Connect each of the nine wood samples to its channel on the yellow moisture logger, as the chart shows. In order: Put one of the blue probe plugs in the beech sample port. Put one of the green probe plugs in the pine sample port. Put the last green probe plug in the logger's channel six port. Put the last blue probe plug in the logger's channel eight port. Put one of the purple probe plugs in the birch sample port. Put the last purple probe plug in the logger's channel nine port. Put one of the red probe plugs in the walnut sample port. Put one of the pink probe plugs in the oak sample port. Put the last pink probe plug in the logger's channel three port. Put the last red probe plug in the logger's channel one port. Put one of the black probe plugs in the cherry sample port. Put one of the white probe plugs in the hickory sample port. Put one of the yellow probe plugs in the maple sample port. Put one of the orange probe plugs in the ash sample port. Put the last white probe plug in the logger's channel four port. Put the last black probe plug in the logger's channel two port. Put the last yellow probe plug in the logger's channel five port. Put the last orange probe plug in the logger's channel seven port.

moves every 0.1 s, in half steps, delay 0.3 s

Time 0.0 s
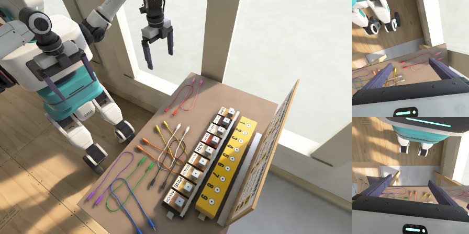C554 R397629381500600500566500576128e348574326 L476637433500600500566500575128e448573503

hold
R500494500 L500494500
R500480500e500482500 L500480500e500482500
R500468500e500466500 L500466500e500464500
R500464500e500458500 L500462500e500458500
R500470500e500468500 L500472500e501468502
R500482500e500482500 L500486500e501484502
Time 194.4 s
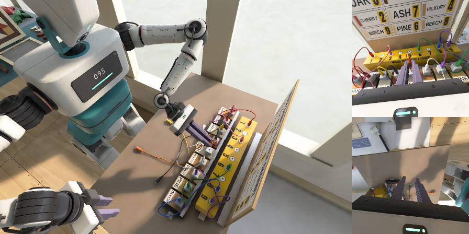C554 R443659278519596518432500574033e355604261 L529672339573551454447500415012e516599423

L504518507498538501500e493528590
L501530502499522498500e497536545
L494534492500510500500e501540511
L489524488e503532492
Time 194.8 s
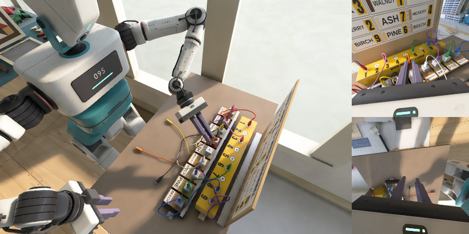C554 R443659278519596518432500574033e355604261 L530669341551551430419500441012e516598448

L490512489e503512489
hold
hold
hold
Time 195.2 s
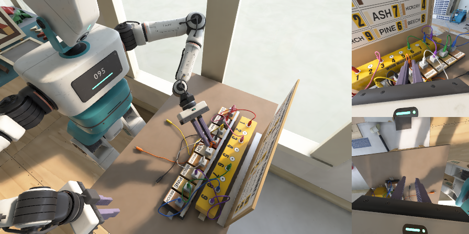C554 R443659278519596518432500574033e355604261 L528674340546550427415500447012e516605453

hold
hold
hold
hold
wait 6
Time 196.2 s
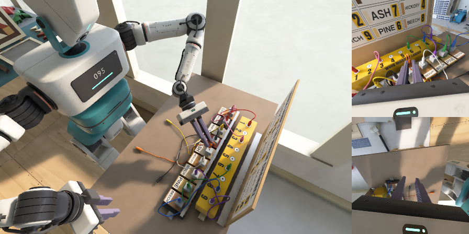C554 R443659278519596518432500574033e355604261 L528675339546551427415500447012e516606452

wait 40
L482490505
L464478512
L451470519
L451468523
L481476537
L520490546
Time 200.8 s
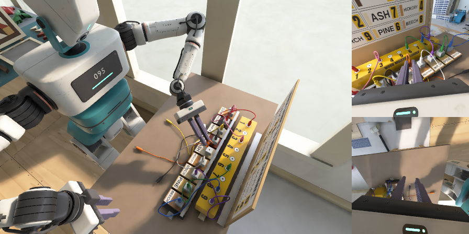C554 R443659278519596518432500574033e355604261 L524673341546550427415500447012e516605453

L545506521
L552518486
L540526465
L525526462
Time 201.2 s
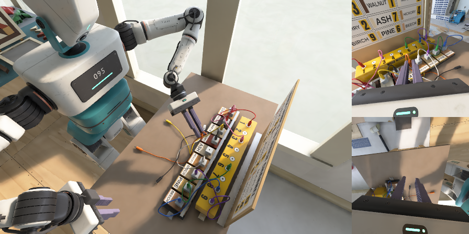C554 R443659278519596518432500574033e355604261 L520668348546551427415500447012e514603461

L507522467
L493518474
L492510484
hold
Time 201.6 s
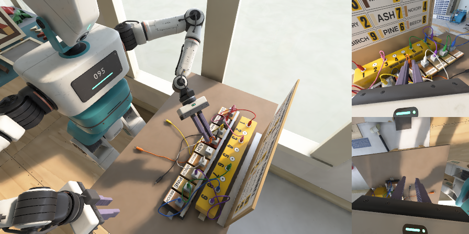C554 R443659278519596518433500574033e355604261 L529672344546551427415499447012e515604457

hold
hold
L502508504
L505518504
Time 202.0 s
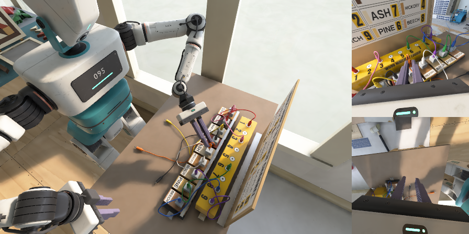C554 R443659278519596518432500574033e355604261 L528675339546551427415500447012e516606452

L505522504
L501518502
L498516501
L498520501
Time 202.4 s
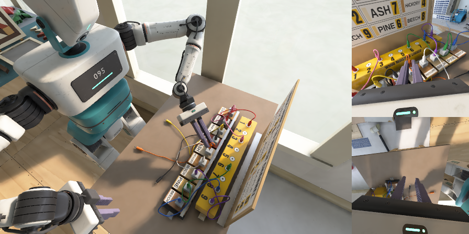C554 R443659278519596518432500574033e355604261 L529678340546551427415500447012e516608453

L499518503
hold
hold
L501516502506500503500e502490487
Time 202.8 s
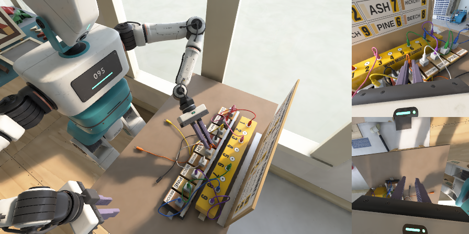C554 R443659278519596518432500574033e355604261 L529680340546549426415500447012e516610453

L500524500510500506500e504486482
L500532500511500508500e503490476
L500536500511500508500e503494476
L501530502
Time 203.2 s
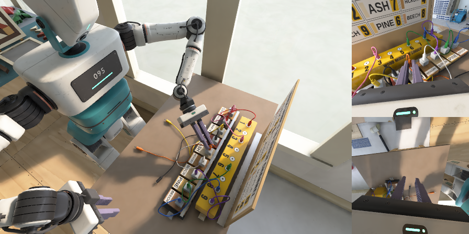C554 R442659278519596518432500574033e355604261 L529680340546551427415500447012e516610452

hold
L498530505497498499500
L497530506487498493500
L497530506492500497500
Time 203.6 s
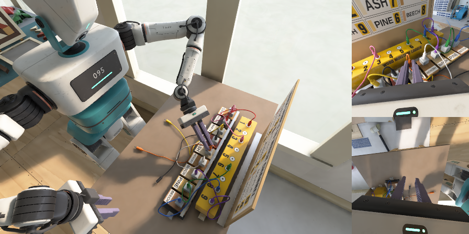C554 R442659278520596518432500574033e355604261 L529682339545553428415500447012e517608450

L498528505
L498522505507500505500
L498512505
L498504505507500505500
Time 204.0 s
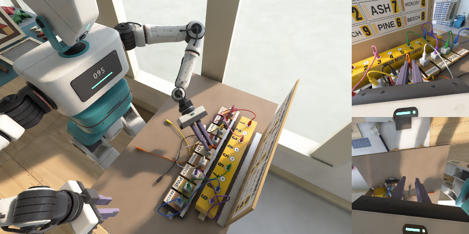C554 R442659278519596518432500574033e355604261 L529682339548543424415500447012e516615453

L498496505
hold
hold
hold
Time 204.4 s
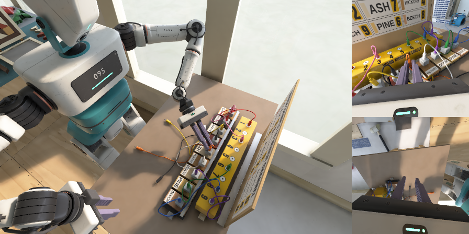C554 R443659278519596518433500574033e355604261 L529682339547546425415500447012e516614453

L499498503
L501502502500498500515
hold
hold
hold
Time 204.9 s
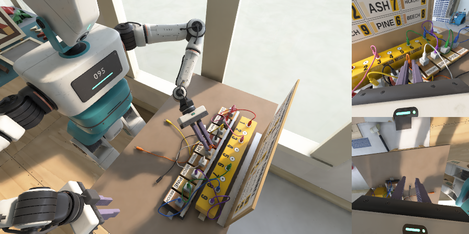C554 R443659278519596518432500574033e355604261 L529682340547547425415500447012e516613453

L500502500
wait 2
L491488514
L482472530
L472454546503502501500
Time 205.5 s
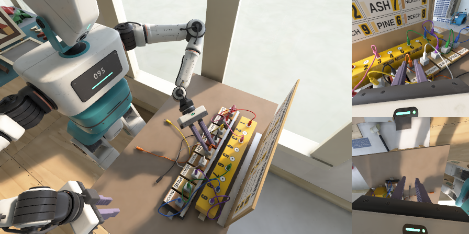C554 R443659278519596518432500574033e355604261 L529682340547547425416500446026e516613453

L469442553509502504500
L479444541519500510500
L490452528527500517500
L495456521534502521503
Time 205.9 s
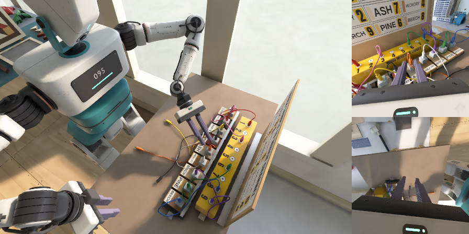C554 R443659278519596518432500574033e355604261 L525676346547548426415500447027e515609459

L498462522534504523500
L503468523534506521500
L507470526533506519505e475426484
L510484536538508521500e490470489
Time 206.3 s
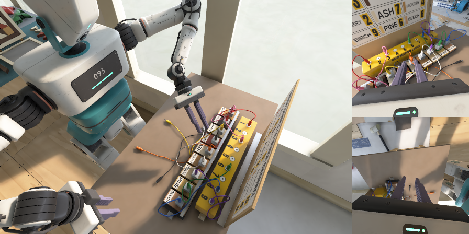C554 R443659278519596518433500574033e355604261 L522665353540565436415500447027e511591463

L509500547547512525500e509508486
L506512551551512528500e521526466
L502518546553512528500e523518440
L501540540550510526500e524518426
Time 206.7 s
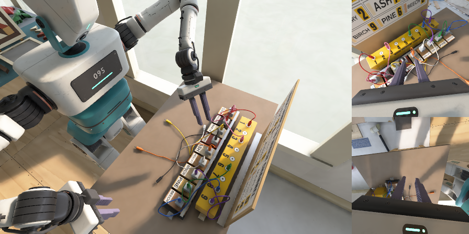C554 R443659278519596518432500574033e355604261 L524660360526585454413501451032e507576461

L503570535544508520503e527538427
L504592529532506513500
L504598520519502506500
L502582512510500502500
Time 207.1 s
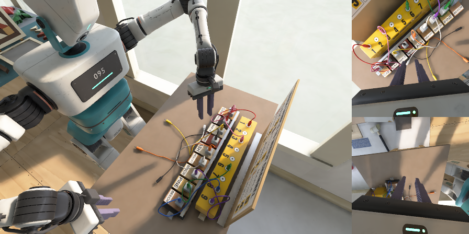C554 R443659278519597518433500574033e355604261 L525663369507598484409499459032e512580450

L502564508505500502500e510544488
L503538505e506534499
hold
hold
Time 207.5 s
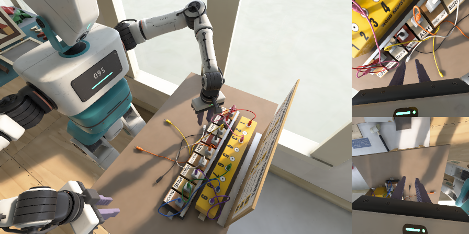C554 R443659278519597518432500574033e355604261 L525684375497600505408500461035e516590440

hold
L505508513
L508518528497500499500
L506528524
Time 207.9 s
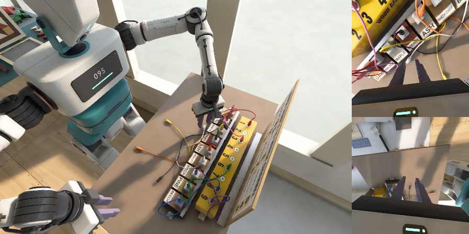C554 R443659278519596518433500574033e355604261 L525689375497600506408499461035e517595440

L502534512
L500536504
L496532502
L487520505
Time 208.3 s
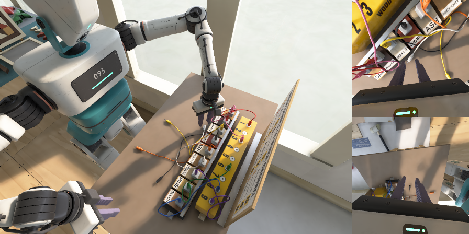C554 R443659278519596518432500574033e355604261 L527692379497600505408499461035e517596444

L480506508
L474500511
L476500510e498492510
L485500506e499492503
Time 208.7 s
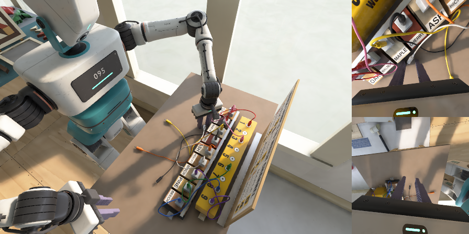C554 R443659278519596518432500574033e355604261 L525698380497600505408499461035e517600444

hold
hold
hold
L511500490
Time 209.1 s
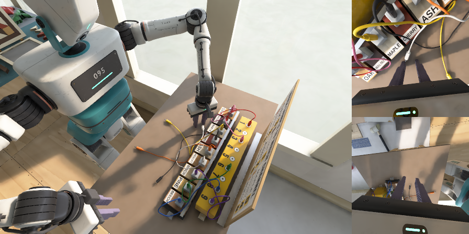C554 R443659278519596518432500574033e355604261 L521698382498600505408500461035e517598446

L523500479
L520500474
L508500473
L494500476
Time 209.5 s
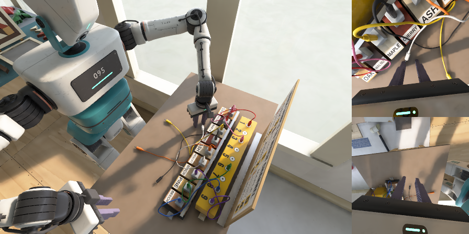C554 R443659278519596518432500574033e355604261 L521699382497600505408499461035e517599445

L483500480
L476500485
L477500490
L486500494
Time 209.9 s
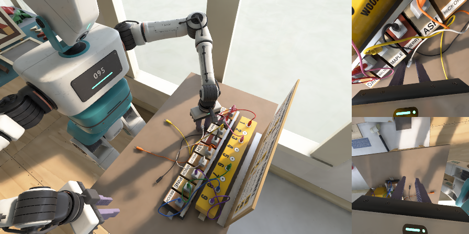C554 R443659278519596518433500574033e355604261 L524698376497600505408499461035e517600440

hold
hold
hold
L504500500505504502496
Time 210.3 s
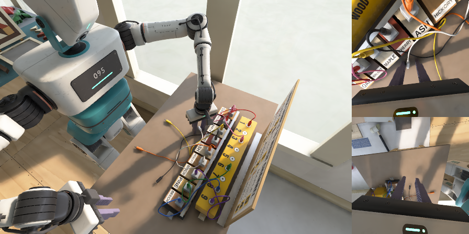C554 R443659278519596518432500574033e355604261 L519699373497600505408500461035e517600438

L511500499511506503494
L512502496512508505500
L510502497512508505500
L507502496
